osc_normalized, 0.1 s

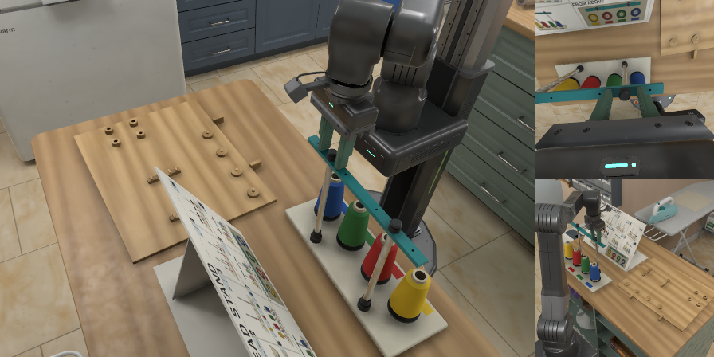R 502 250 261, 1 0 -100, -6 -100 0, 41. Base. Camera 902 659 764, -38 -58 -72, -86 52 4

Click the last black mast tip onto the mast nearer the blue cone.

[0.000, 0.002, 0.026, 0.000, 0.000, 0.000, 0.26, 0.000, 0.000, 0.000]
